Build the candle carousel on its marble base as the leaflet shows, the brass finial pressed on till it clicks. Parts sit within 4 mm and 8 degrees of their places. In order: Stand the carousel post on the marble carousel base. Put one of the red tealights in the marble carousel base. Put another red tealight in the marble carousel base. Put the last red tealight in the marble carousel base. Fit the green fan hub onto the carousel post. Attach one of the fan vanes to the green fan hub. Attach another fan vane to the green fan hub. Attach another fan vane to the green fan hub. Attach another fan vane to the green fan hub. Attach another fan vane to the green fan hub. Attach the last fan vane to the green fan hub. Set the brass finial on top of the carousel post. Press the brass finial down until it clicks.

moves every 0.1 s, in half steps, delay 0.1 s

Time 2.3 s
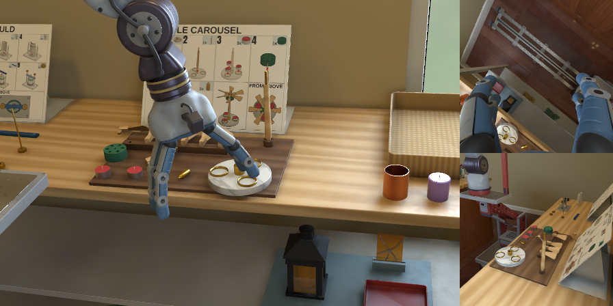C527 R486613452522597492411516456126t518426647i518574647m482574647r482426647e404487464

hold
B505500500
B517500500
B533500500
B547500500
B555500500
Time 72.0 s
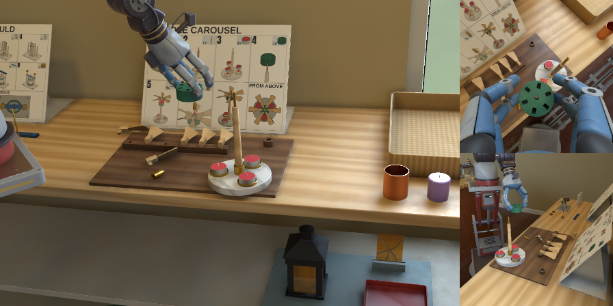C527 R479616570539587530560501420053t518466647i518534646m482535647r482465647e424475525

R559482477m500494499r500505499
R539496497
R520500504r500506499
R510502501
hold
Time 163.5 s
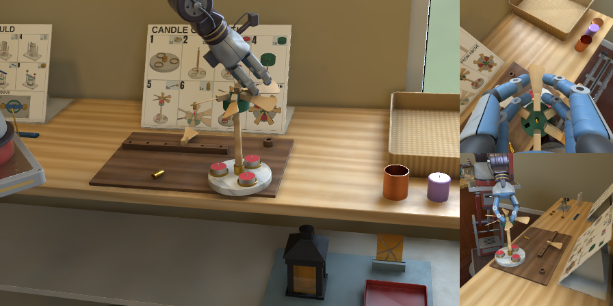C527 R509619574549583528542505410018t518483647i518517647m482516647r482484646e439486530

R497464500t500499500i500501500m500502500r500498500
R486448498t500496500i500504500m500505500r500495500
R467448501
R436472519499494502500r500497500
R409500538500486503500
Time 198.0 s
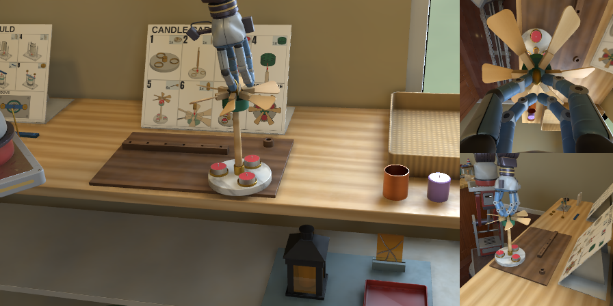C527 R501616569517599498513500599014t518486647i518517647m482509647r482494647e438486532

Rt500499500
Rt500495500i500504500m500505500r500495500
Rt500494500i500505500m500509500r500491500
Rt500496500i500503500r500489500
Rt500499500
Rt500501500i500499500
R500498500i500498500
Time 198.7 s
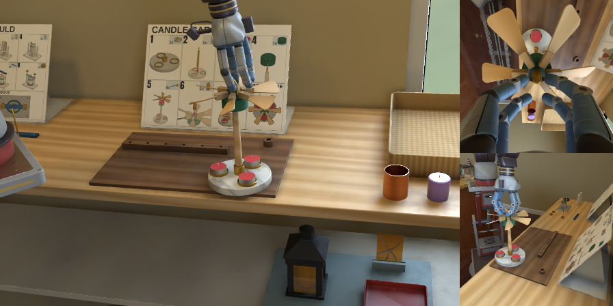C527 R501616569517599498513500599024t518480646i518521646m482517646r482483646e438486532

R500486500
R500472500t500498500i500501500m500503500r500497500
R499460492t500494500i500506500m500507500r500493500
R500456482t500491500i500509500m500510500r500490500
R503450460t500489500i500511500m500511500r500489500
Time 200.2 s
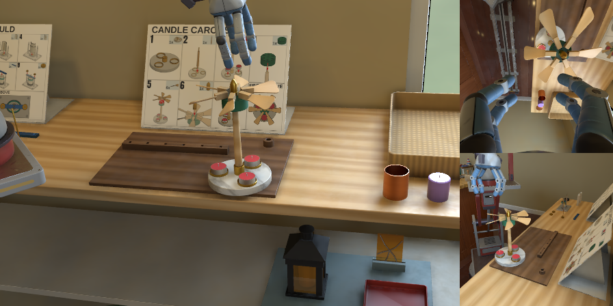C527 R502594551517599497513501599069t518457647i518543646m482542646r482457646e427474517

hold
hold
hold
hold
hold
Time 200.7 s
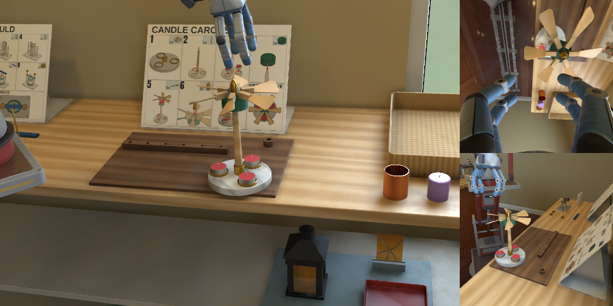C527 R502594551517599497513501599069t518457647i518543646m482542646r482457646e427474517

done
